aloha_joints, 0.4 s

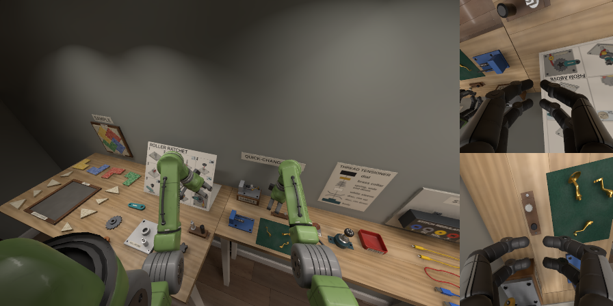R joints -15 36 21 52 57 -138 -101, 623 -27 62, 0 9 -100, -99 17 1, 18, tips 18 -17 131, 18 17 131, -18 17 130, -18 -17 130. L joints 23 -11 66 76 82 -148 -57, 529 296 157, 38 -21 -90, 29 95 -10, 10, tips 18 13 147, 18 -13 147, -18 -13 146, -18 13 147. Torso joints 758. Base. Camera 117 30 721, 77 26 -59, 32 -95 0
[0.408, -0.190, 1.151, 1.322, 1.438, -2.583, -0.998, 0.08, 0.018, 0.013, 0.147, 0.018, -0.013, 0.147, -0.018, -0.013, 0.146, -0.018, 0.013, 0.147, -0.266, 0.630, 0.362, 0.915, 1.001, -2.402, -1.765, 0.15, 0.018, -0.017, 0.131, 0.018, 0.017, 0.131, -0.018, 0.017, 0.130, -0.018, -0.017, 0.130, 0.758, 0.000, 0.000, 0.000]

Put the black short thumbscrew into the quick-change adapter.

[0.408, -0.191, 1.152, 1.323, 1.438, -2.583, -0.998, 0.08, 0.018, 0.013, 0.147, 0.018, -0.013, 0.147, -0.018, -0.013, 0.146, -0.018, 0.013, 0.146, -0.257, 0.633, 0.299, 0.936, 0.946, -2.320, -1.928, 0.15, 0.018, -0.018, 0.131, 0.018, 0.017, 0.131, -0.018, 0.018, 0.130, -0.018, -0.018, 0.130, 0.758, 0.000, 0.000, 0.000]
